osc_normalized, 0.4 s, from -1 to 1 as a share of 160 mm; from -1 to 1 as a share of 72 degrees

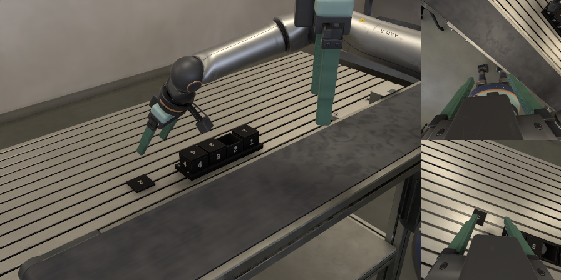R 668 -328 105, 44 -30 -85, -50 -87 5, 63. L 347 -7 374, 0 0 -100, 0 -100 0, 80. Camera 415 558 638, 12 -86 -50, -99 -12 -2

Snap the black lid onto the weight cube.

[0.160, 0.132, -0.142, 0.000, -0.058, -0.174, -0.69, 0.000, 0.000, 0.000, 0.000, 0.000, 0.000, -1.00]
